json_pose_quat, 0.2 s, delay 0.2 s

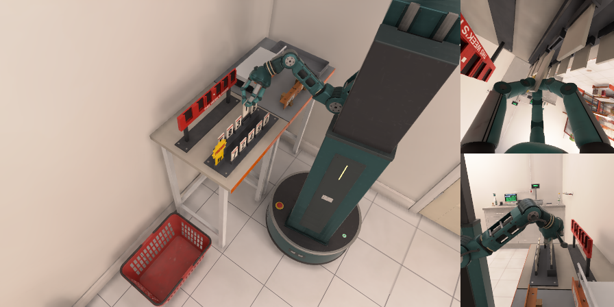R -88 457 154, -74 12 -66, -16 -99 0, 1, tips 0 -12 152, 6 4 150, -6 4 151. Base. Camera -964 119 1086, 53 25 -81, 46 -89 3
{"arm": {"position": [-0.088, 0.457, 0.154], "rotation": [0.034, -0.909, 0.074, 0.408], "gripper": 0.001, "thumb": [0.000, -0.012, 0.152], "index": [0.006, 0.004, 0.150], "middle": [-0.006, 0.004, 0.151]}, "base": [0.000, 0.000, 0.000]}

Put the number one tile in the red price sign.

{"arm": {"position": [-0.124, 0.512, 0.220], "rotation": [0.033, -0.909, 0.073, 0.408], "gripper": 0.003, "thumb": [0.000, 0.006, 0.142], "index": [-0.009, -0.006, 0.140], "middle": [0.011, -0.007, 0.138]}}
